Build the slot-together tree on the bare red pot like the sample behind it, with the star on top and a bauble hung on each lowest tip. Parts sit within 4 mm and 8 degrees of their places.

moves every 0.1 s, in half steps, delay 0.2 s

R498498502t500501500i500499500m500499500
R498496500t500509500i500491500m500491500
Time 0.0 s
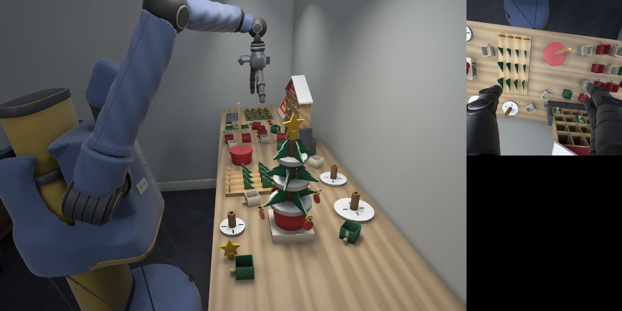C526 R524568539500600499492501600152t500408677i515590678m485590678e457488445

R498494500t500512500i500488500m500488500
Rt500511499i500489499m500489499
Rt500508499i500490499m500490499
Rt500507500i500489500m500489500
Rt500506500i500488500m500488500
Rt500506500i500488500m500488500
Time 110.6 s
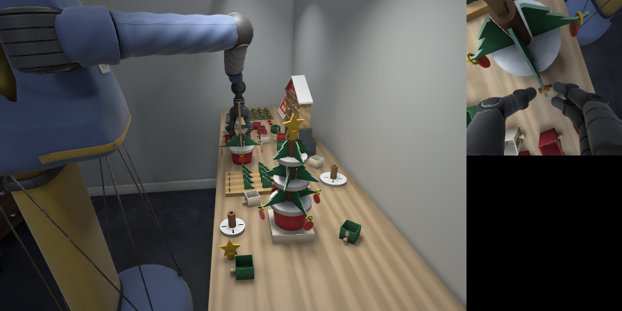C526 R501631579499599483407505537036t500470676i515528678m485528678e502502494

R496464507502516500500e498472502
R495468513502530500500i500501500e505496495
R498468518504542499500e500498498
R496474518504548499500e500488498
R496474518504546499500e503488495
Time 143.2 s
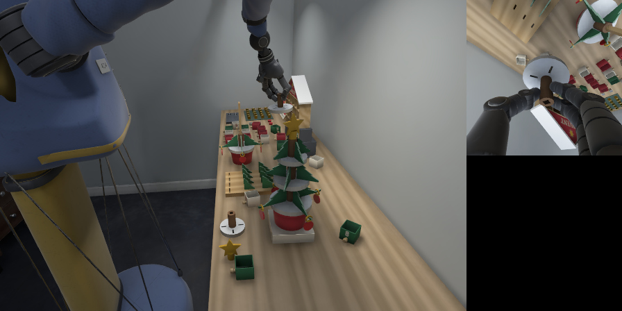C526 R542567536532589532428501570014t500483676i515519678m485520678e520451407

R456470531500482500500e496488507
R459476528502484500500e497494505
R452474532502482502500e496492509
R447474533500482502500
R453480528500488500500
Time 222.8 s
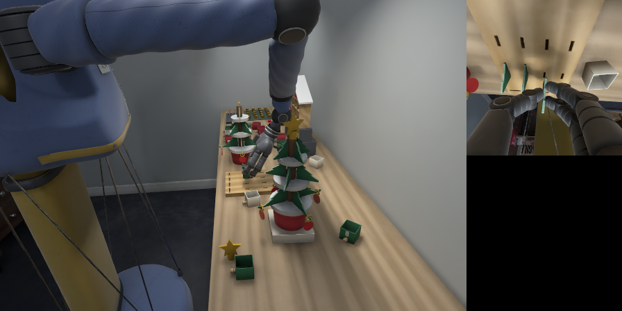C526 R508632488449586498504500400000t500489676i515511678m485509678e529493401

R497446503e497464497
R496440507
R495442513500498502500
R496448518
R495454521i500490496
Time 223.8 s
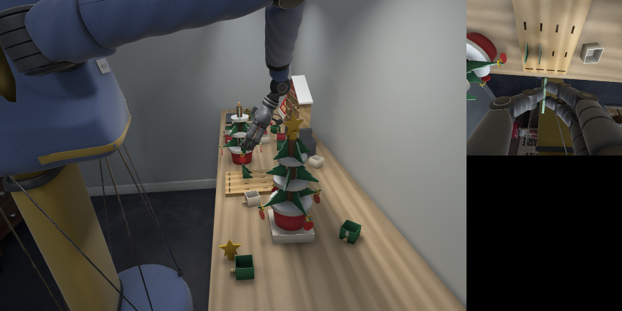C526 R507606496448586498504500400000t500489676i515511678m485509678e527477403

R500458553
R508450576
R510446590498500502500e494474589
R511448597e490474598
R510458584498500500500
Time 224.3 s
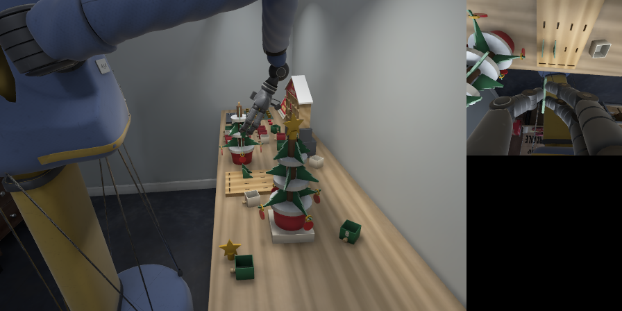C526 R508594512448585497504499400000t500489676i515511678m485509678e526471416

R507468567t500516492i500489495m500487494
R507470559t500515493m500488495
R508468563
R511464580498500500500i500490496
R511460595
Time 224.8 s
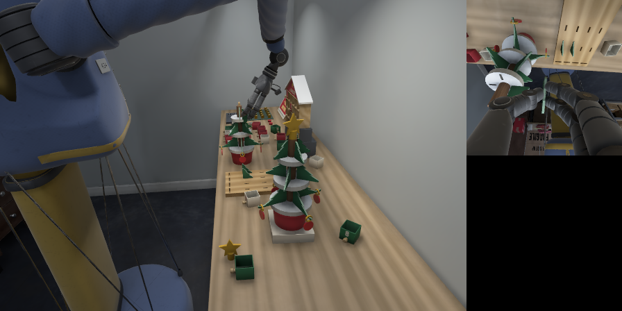C526 R511584532448585496504498400000t500489676i515511678m485509678e523466435

R507470588
R504482566498500498500t500517492i500488495m500486494
R498498538t500519491i500486494m500485493
R493516515t500515493i500490496m500488495
R489528502
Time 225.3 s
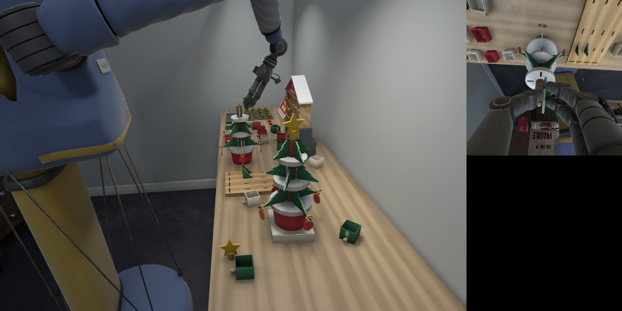C526 R513578552448585494505496400000t500489676i515511678m485509678e516463457

R490528500
R492518500
hold
hold
hold
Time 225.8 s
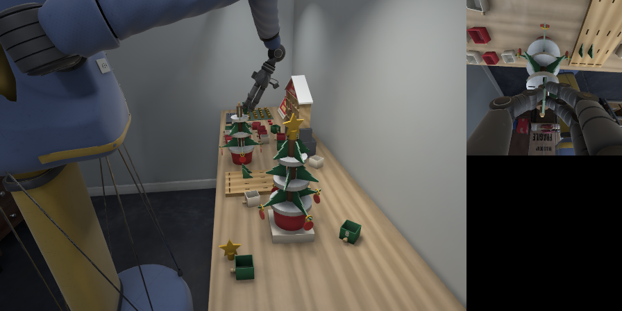C526 R512584552448585495505497400000t500489676i515511678m485509678e517467457

R496498501
hold
hold
hold
R498500502500498502500
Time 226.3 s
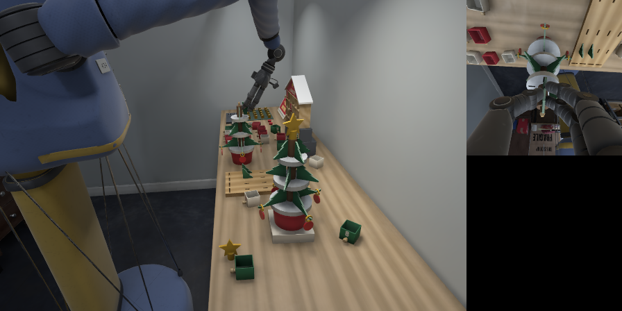C526 R512584552448585495504497400000t500489676i515511678m485509678e517467457

R500504502501496506500
R502508502500496508500
R500510502501496506500
R498510502
R498508500
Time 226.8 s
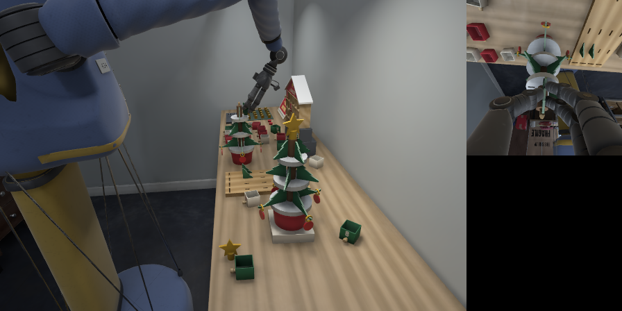C526 R512586552444583494508497400000t500489676i515511678m485509678e516469460

R496508499
R496510501
R498510502
R498508502
R498506502
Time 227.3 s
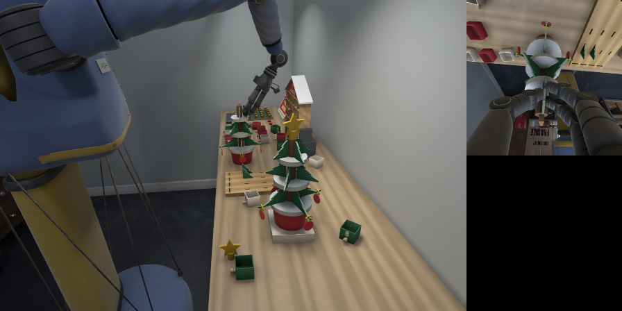C526 R512589552444583493508497400000t500489676i515511678m485509678e516471461

hold
Rt500516492i500489495m500487494
Rt500518491i500487494m500485493
Rt500521489i500485493m500483492
hold
hold
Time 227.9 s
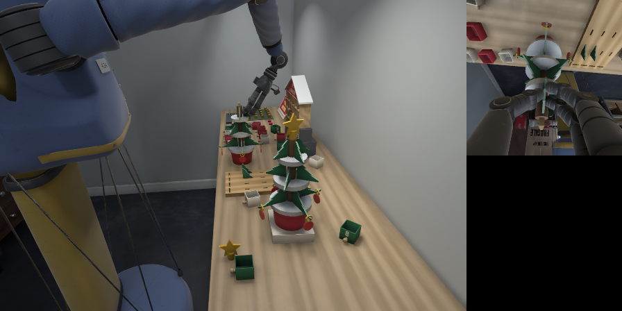C526 R512590552444583494508497400000t500489676i515511678m485509678e517472461

Rt500514494i500490496m500489495
Rt500503499i500498499m500497499
Rt500499500i500501500m500501500
R498496502t500498500i500502500m500502500
R500480500t500497500i500503500m500503500
R502462500t500495500i500505500m500506500
R502452500t500494500i500505500m500506500
R502454500t500496500i500503500
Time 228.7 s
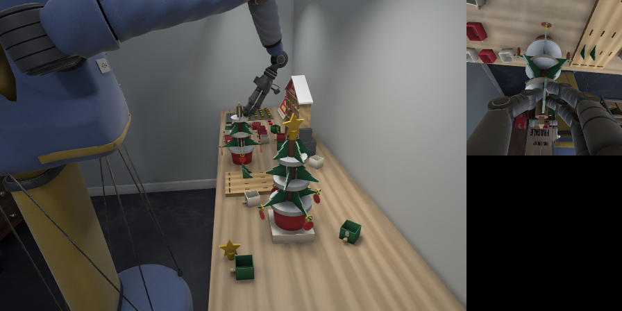C526 R513587552444583494508497400004t500486677i515514678m485512679e516469461

R500464492500500498500
R493482476501500496500
R486496452500502490500m500500499
R482506432501502486500
R482508434503502486500
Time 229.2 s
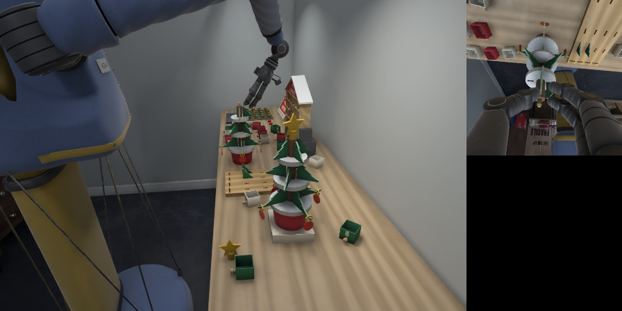C526 R513579548447584494508498400014t500481677i515517678m485518679e518463452

R482510443503502488500
R483514447500502490500
R484524445500502490500
R482542432502502490500
R483558422502502492500
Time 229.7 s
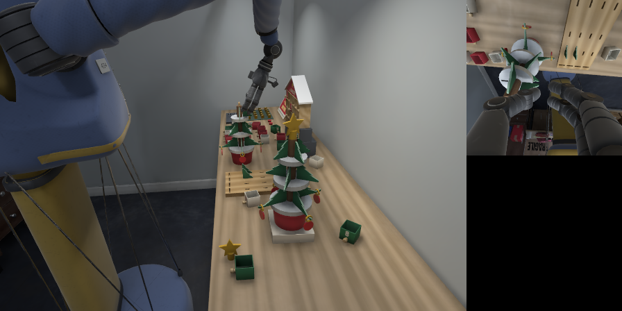C526 R509583531457590497505499400013t500481677i515517678m485517678e523463430

R487566429500500498500
R493566449
R497556469497498503500
R499548479497498505500
R499556477499500506500e507536497
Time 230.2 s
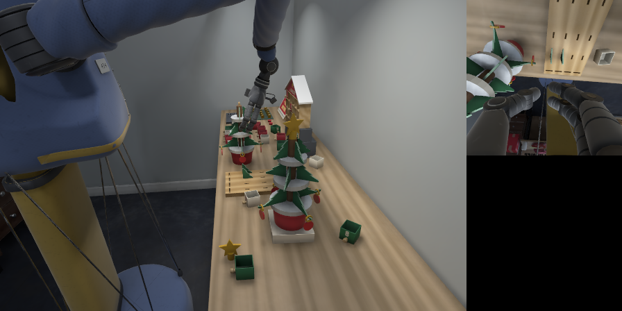C526 R507599514460592498505500400013t500481677i515517678m485517678e526472416

R499572469499500504500
R498578463500500500500
R497572467501500496500
R497554475501500494500
R496538483500502492500
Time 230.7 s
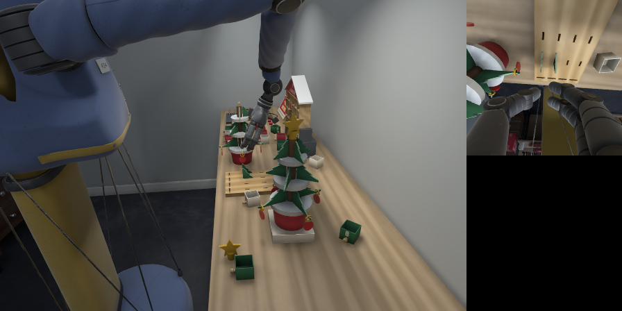C526 R507618505457590497505499400013t500481677i515517678m485517678e528484413

R496540483501502488500
R494548480503502488500
R495544487502502492500
R497536493
R498538500
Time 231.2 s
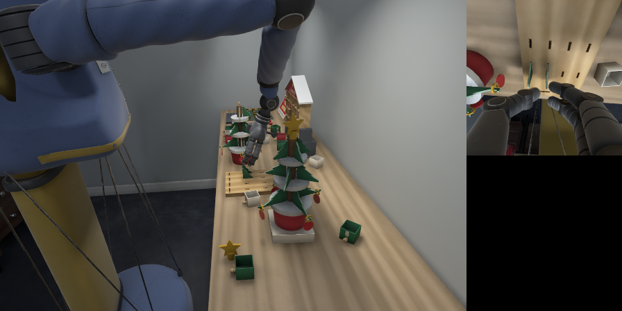C526 R507631500464593499504500400013t500481677i515517678m485517678e529491409

R498546502500500498500
R498544502e501528513
R500534502
R498518500
hold
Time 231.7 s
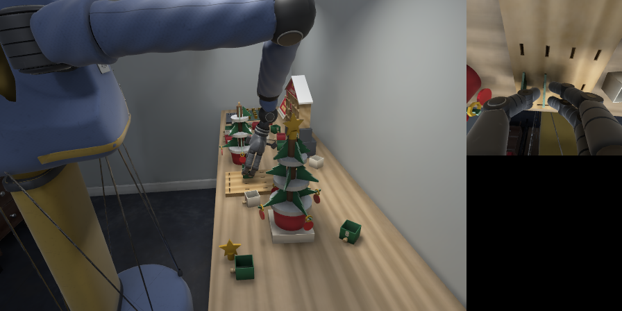C526 R507643499465594499504500400013t500481677i515517678m485517678e529498412

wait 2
Ri500502501
hold
Ri500502502
hold
Rt500505500i500498501m500497500
R497500503i500496501m500496501
Rt500505500i500495500m500496500
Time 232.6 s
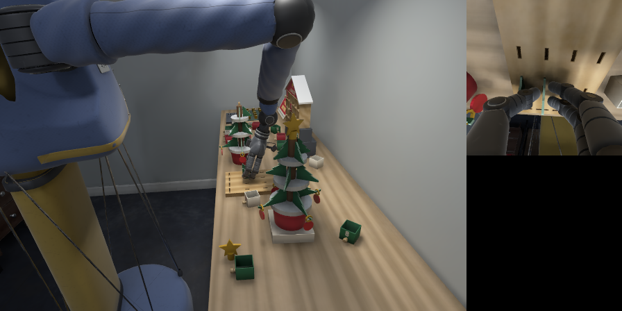C526 R507644499465594499504500400013t500481677i515516678m485517678e529498412

Rt500505500i500495500m500495500
Rt500505500i500494500m500494500
Rt500505500i500495500
Rt500501500i500499500m500499500
Rt500509496i500494497m500494497
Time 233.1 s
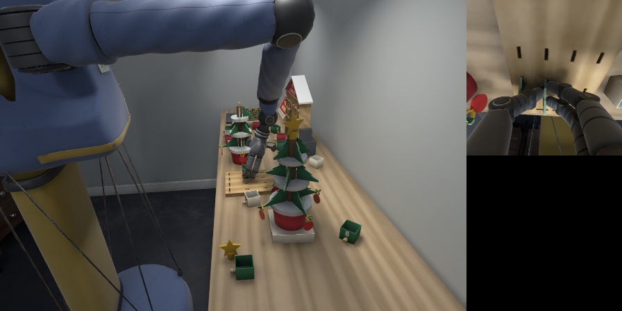C526 R507644499465594499504500400001t500488677i515512678m485512679e529498412

Rt500516491i500488494m500488494
R497492503t500522488i500483492m500483492
R497482503t500520489i500484493
R498466502t500518491i500486494m500486493
R496454501t500514494i500489496m500489495
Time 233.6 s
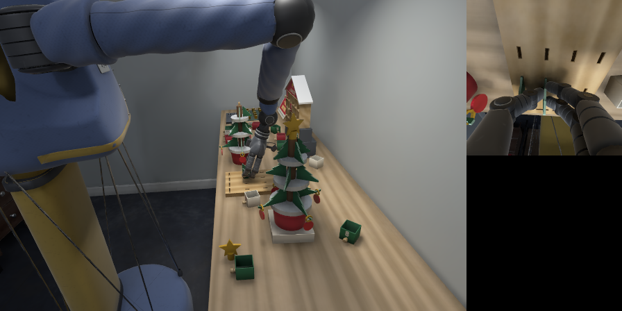C526 R507644499465594499504500400000t500490676i515511677m485511678e529497412

R498444502
R500440500
R498444502t500514493
R497452503500502502500
R494448507498514502500
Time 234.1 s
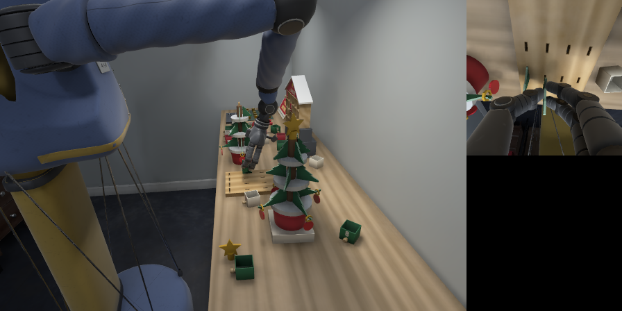C526 R507630499466594499504501400000t500490676i515511678m485511678e529488408

R491438512498528500500e496478464
R487432520500546500500e494486443
R483434523500562502500t500515493i500488495m500488495e494502435
R482438525500568502500e494510435
R480448526500568502500t500517491i500486494m500486494e493514439
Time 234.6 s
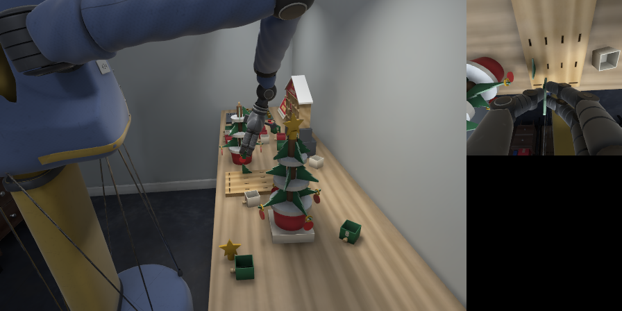C526 R505615503467594508476500403000t500490676i515511678m485511678e527483396

R482458527500562502500t500519490i500485493m500485493
R484464525500554502500t500520490i500484493m500484493
R484464525500556502500
R481462529500562502500
R480456532500566500500e499496487
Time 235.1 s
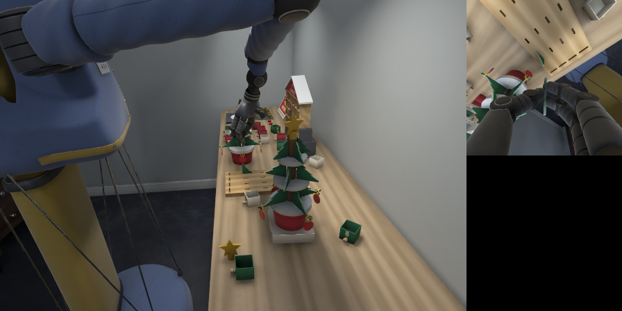C526 R501602510476594525426499432000t500490676i515511678m485511678e526486385

R478454536500570500500e501488506
R476454542500572502500e503484521
R478456544502572502500e503480540
R479458547500570502500
R479458549500568502500
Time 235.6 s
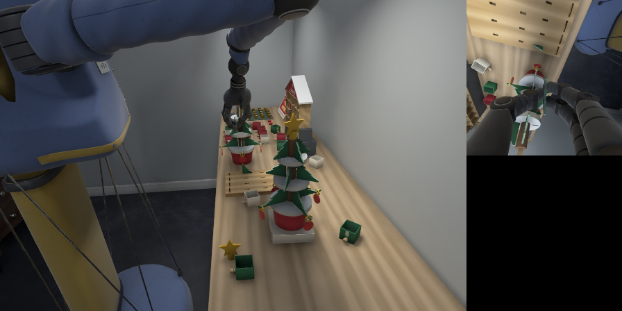C526 R496591519495594534400498491000t500490676i515511678m485511678e526482390

R480464545500560500500
R483470541500550500500
R485472540500546500500
R485472540500550500500e491460586
R483472547500560502500e484454607
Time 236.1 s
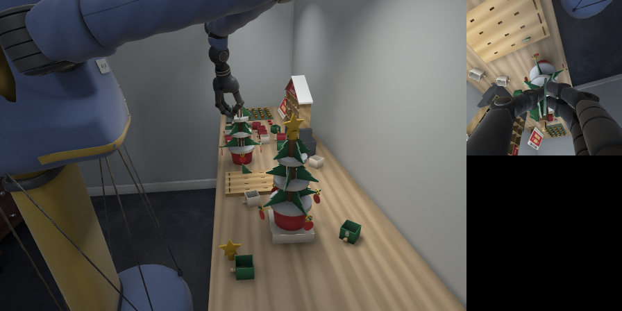C526 R492582531514594532411497546000t500490676i515511678m485511678e526473413

R481472555500568502500e476452624
R483480558500568500500e456418632
R487488550500564500500e437390625
R492494535500552500500e439406597
R496502526500542500500e453442573
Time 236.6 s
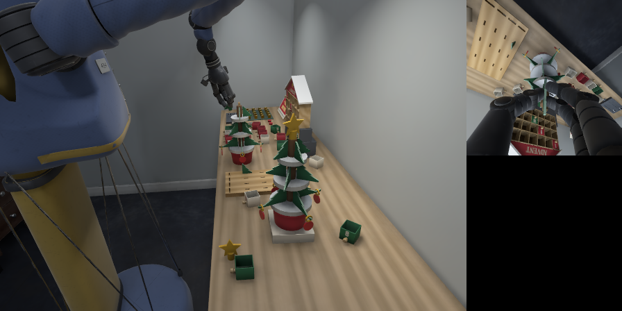C526 R489576544529594520452496587000t500490676i515511678m485511678e516452446

R499510522502540500500e470480561
R503514525502542500500e481508559
R504520519500532500500e485510548
R503524513500518500500e484500535
R503524507500508500500t500517491i500486494m500485493e485490523
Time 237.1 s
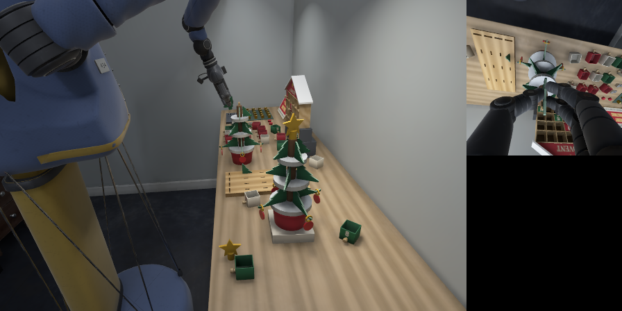C526 R490578551534594507491496600000t500490676i515511678m485511678e506446464

R504524501t500513494i500489496m500488495e493500513
R502514498t500514493i500488495
Ri500489495
hold
hold
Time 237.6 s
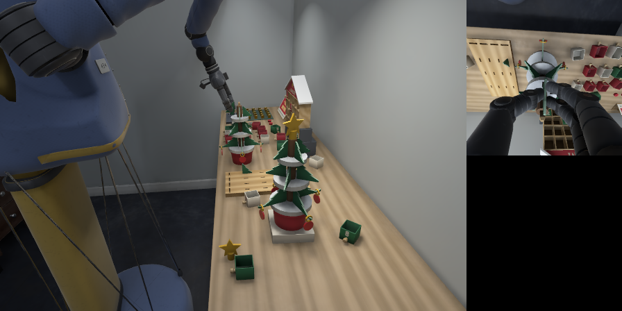C526 R491584552534594505497496600000t500490676i515511678m485511678e504445468

hold
R498500502500498498500
R500504500501496494500
R500508498504496493500
R500508498504498493500
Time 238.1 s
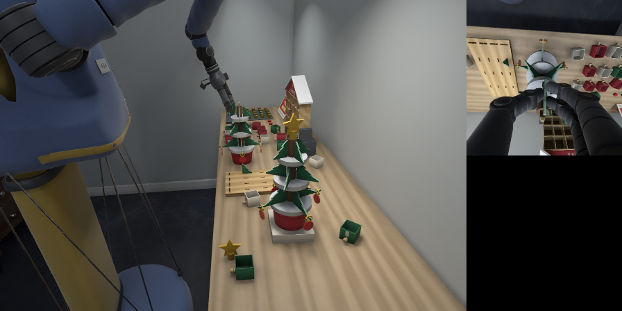C526 R492585552535593506496496600000t500490676i515511678m485511678e504445468

R498510498501498494500
R498510500
R498510500
R498508500
R498508502
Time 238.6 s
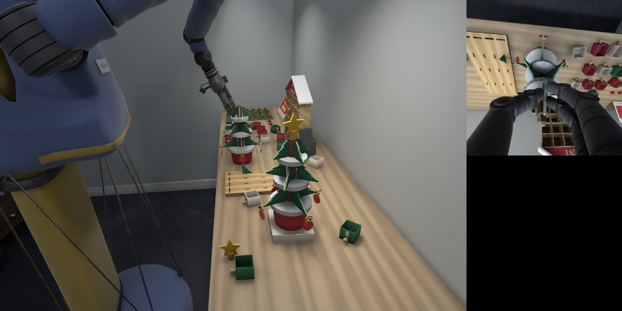C526 R492588551539592508493494600000t500490676i515511678m485511678e504447469

R498510502
hold
R496502501
hold
hold
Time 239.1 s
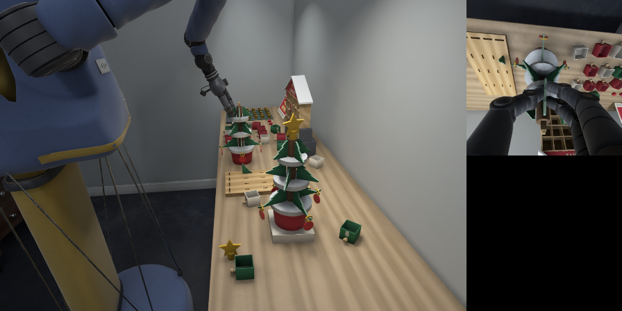C526 R492590551539592508493494600000t500490676i515511677m485511678e505448470

R498498500t500516493i500487495m500487494
Rt500515493i500488495
Rt500514494m500488495
hold
hold
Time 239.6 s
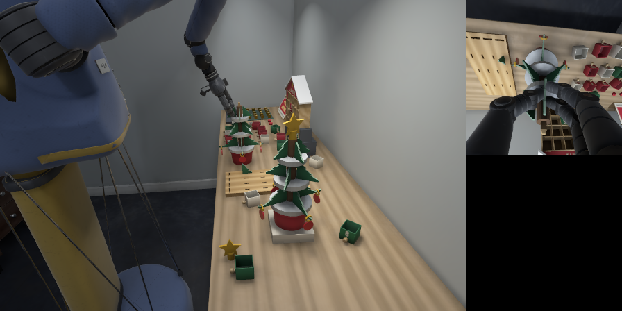C526 R492590551539592508493494600000t500490676i515511678m485511678e505448470

hold
Rt500510496i500492497m500492497
Rt500503499i500498499m500498499
Rt500499500i500501500m500501500
R496496501t500498500i500502500m500502500
R494480501t500497500i500503500m500503500
R492462500t500495500i500504500m500504500e494474488
R492450500t500494500i500505500m500504500e491466486
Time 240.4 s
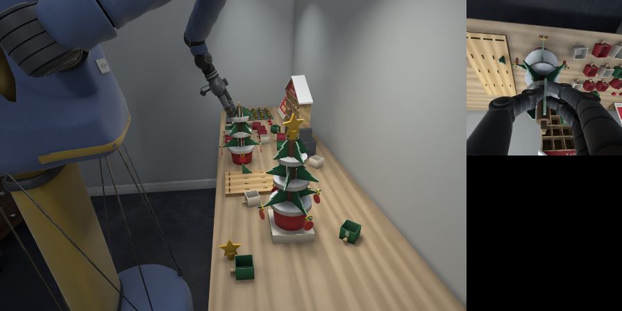C526 R492589551539592508493494600003t500487677i515514678m485513678e504447470

R492450500i500502500e494468482
R493458496500492500500e500476473
R496470489500484500500e508482463
R500482480500472500500e518488447
R504486472500464500500e524492430
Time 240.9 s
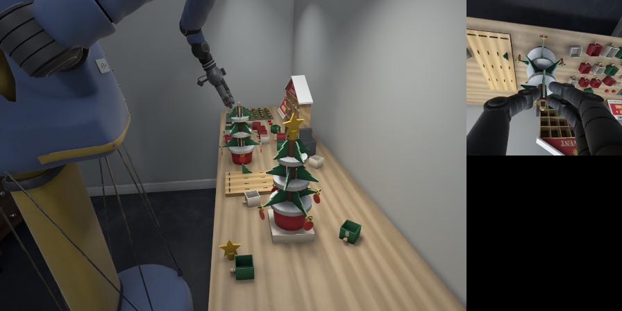C526 R490578550539592511487494599013t500482677i515517678m485517678e503439464

R503492470500460500500e527500424
R504498472498460500500e532508423
R509508467498450502500e538520406
R513518462498438502500e542526384
R514526458500432500500e535524383
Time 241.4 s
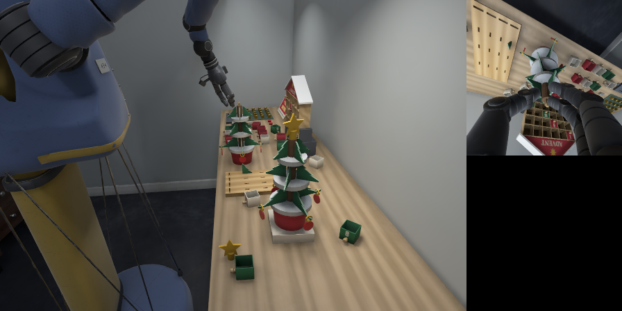C526 R492577542531592523450495586013t500481677i515517678m485517678e510438443

R516532458500434500500e532532386
R515534462498436500500e532546394
R516534467498440500500e527550406
R514532472498444500500e520544420
R512534472498448500500e515538434
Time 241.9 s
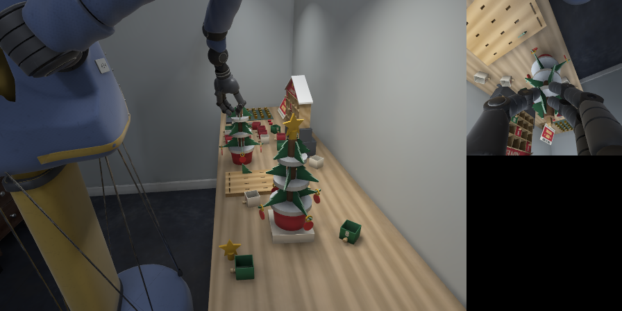C526 R496586532512592536409496542013t500481677i515517678m485517678e518447416

R512536472500444498500e513538441
R513544468498436498500e513540450
R516550467498428498500e512540466
R517552469498426498500e509530486
R514552472498428498500e511536498
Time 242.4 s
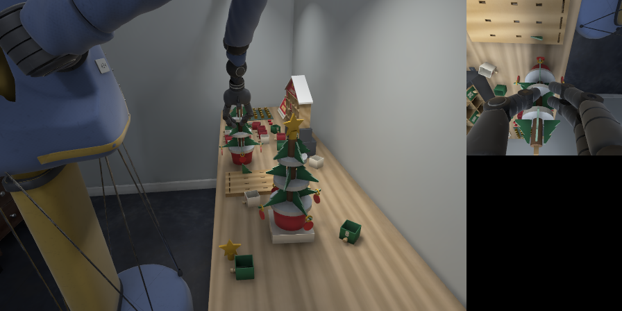C526 R500597523492593536401497485013t500481677i515517678m485517678e522456403

R511554478498428498500e519566496
R511554480500428498500e518562512
R510554482500432498500e512540529
R507546487499442496500e511542533
R504538491499452496500e509536533
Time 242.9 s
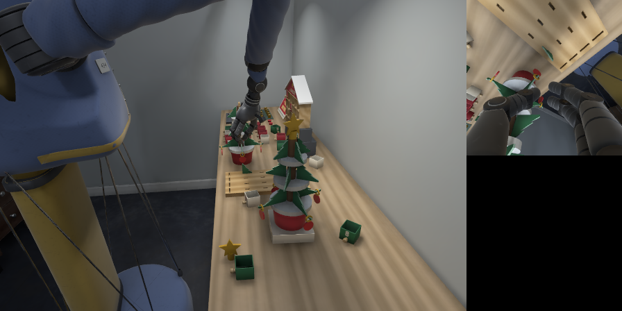C526 R504613516472593524433498426013t500481677i515517678m485517678e525468406

R504540491500450498500e508536537
R505552489500440498500e507538553
R507556489501438496500e505544559
R504556491499440496500e504542562
R502548492498454498500e503540550
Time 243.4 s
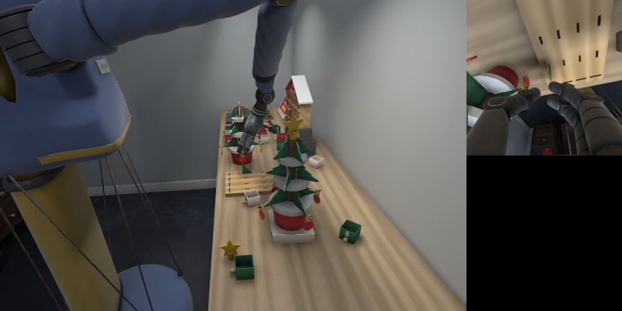C526 R506626512465593507479500402013t500481677i515517678m485517678e527479417

R501538496500472498500e504542526
R499540496500486498500e503548513
R498544498
R496546501
R497536503
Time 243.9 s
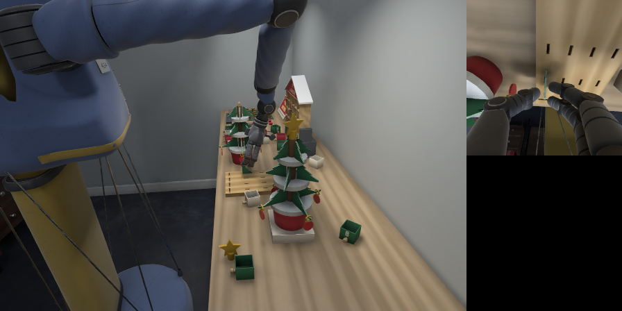C526 R506639510465594499504500400013t500481677i515517678m485517678e528490424

R498524502
hold
hold
R498500502i500501501
hold
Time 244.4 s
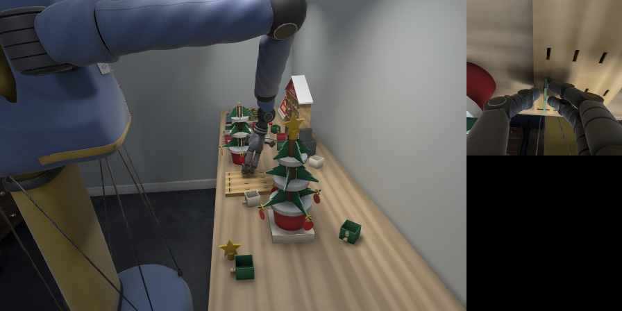C526 R506645511465594499504500400013t500481677i515517677m485517678e528494426

hold
R500500500t500506500i500496501m500495500
hold
R500500500t500506500m500495500
Rt500506500i500495500m500494500
Rt500505500i500495500m500494500
Rt500501500i500495500m500499500
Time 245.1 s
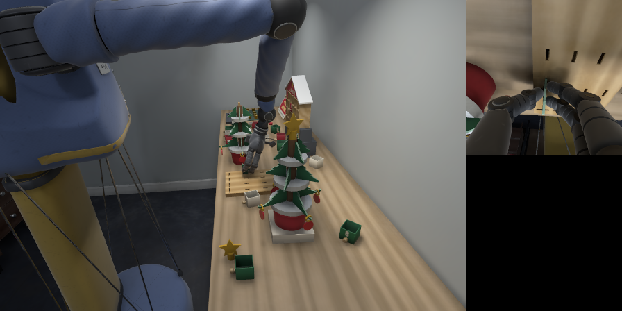C526 R507644510466594499504500400002t500488677i515513678m485512678e528493426

Rt500508496i500494498m500494497
Rt500516492i500489495m500488494
R495494503t500522488i500484492m500483492
R497482503
R498466502t500519491i500486494m500485493
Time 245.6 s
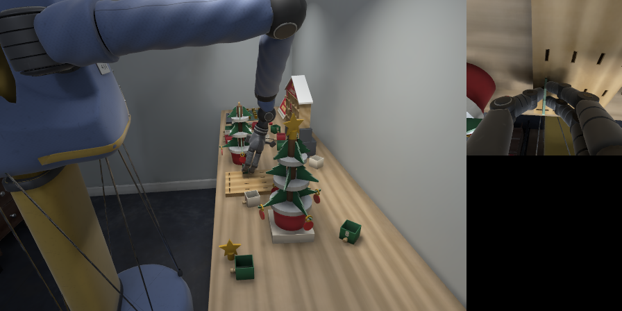C526 R507644510466594499504500400000t500490677i515512678m485510678e528493426

R498456502t500516492i500488495m500487494
R498450502t500515493i500489496m500488495
R496450501
R498454502500498502500
R500458500500496502500
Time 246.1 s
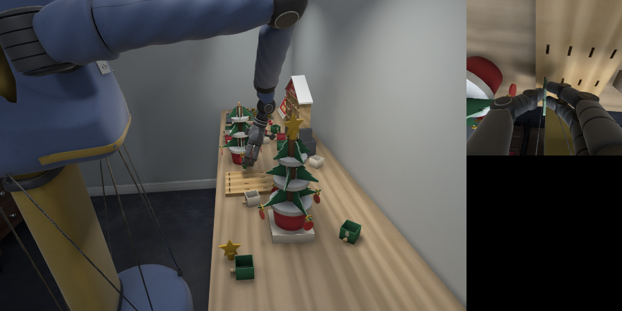C526 R507633511466594499504500400000t500490676i515512678m485510678e528486423

R501452496498486500500e493454513
R504442493498474500500
R501450494498474500500i500487495m500487495
R501462496500476500500
R507460495498470500500i500488495m500488495
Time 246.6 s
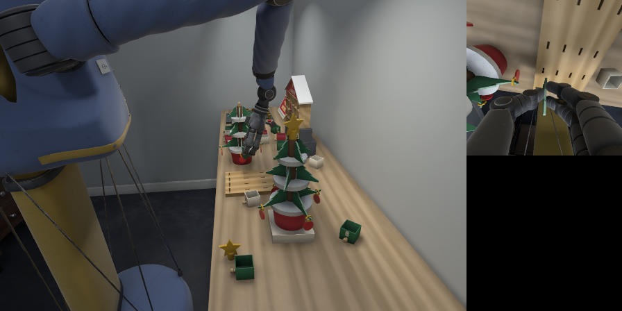C526 R508620509466594493519500402000t500490676i515512678m485510678e526473425

R511452496498466500500
R511456505498472500500m500487494
R510464508498478500500
R511464515498472500500e490484537
R510460521498466500500m500488495e488486544
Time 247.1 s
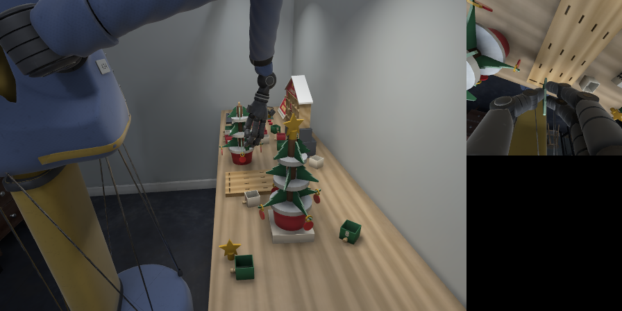C526 R511610508469594484544499410000t500490676i515512678m485510678e521461434

R508466520498466500500m500487495
R504470519498466500500t500514493m500488495
R501466525498466500500
R500458535498466498500
R500450547500472498500
